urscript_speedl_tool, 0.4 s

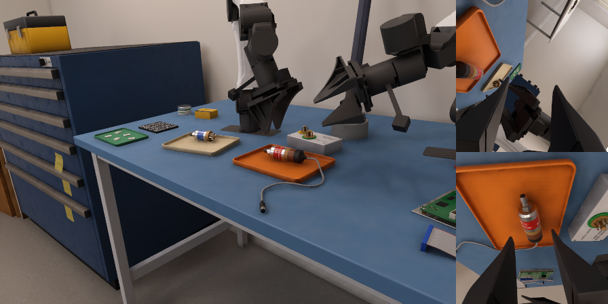R 88 227 822, 30 92 -26, 63 2 78, 48. L 176 162 673, -93 32 17, -36 -88 -30, 56. Camera 308, -2 33 95, 100 7 0

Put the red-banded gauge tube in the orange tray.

speedl(in_tool([0.007, 0.003, -0.037, -0.01, 0.00, 0.00]), a=5) # right
rq_move(92) # right
speedl(in_tool([0.000, 0.000, 0.000, 0.00, 0.00, 0.00]), a=5) # left
rq_move(65) # left
